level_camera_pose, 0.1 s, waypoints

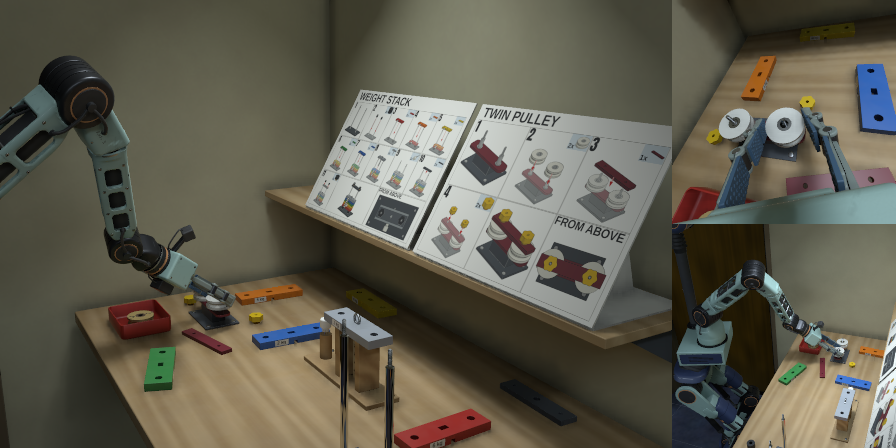R -266 554 1537, 52 61 60, 75 1 -66, 57. Camera 628, 0 25 97, 100 0 0
R434638634552561560575501434057

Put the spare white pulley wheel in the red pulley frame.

R434640634553561559575500434046
